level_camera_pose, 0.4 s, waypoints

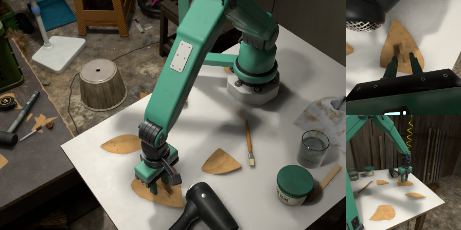R -68 919 573, 0 100 0, -68 0 -73, 32. Camera 937, -3 74 67, 100 3 0
R483730393500600500432500427032

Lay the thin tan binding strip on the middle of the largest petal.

R483715393500600500431500428032
